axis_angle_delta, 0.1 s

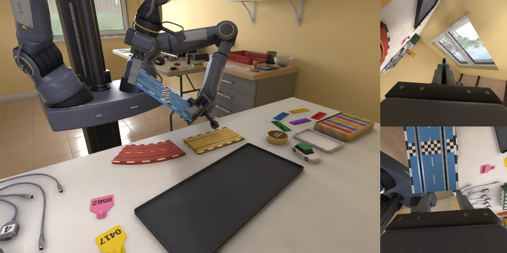R 389 -13 1056, -32 -25 -91, 84 -53 -15, 62. L 460 119 921, 55 -81 20, 44 49 76, 8. Camera 995 -274 1202, -72 54 -44, 61 80 -1

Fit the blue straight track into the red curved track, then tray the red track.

right position: 0.0 0.0 0.0; rotation: -0.70 0.71 0.00 0.1; gripper: 7.2
left position: 0.0 0.0 0.0; rotation: 0.91 0.01 -0.42 0.3; gripper: 0.0
